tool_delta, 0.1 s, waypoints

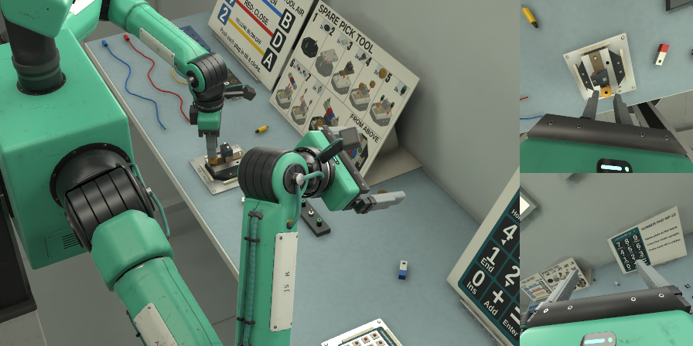R 151 765 933, 72 40 57, 46 34 -82, 110. L -137 1164 1497, 0 100 0, -2 0 -100, 28. Base. Camera 2125, -1 64 77, 100 2 0

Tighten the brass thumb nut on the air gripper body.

R500499500500500500500 L500500508500500442500 B500499500
